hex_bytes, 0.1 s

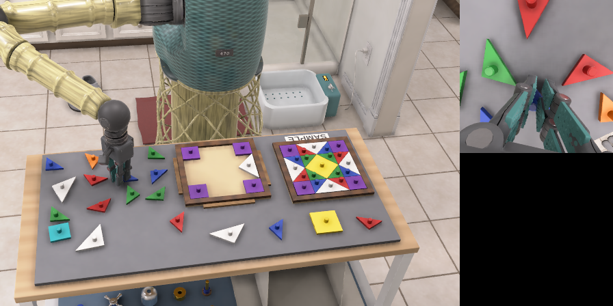R -254 1245 1208, 0 100 0, -76 0 65, 12. Base. Camera 2124, 4 68 73, 100 -6 0

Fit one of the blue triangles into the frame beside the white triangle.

7FB8037C2800800800FFF800800800
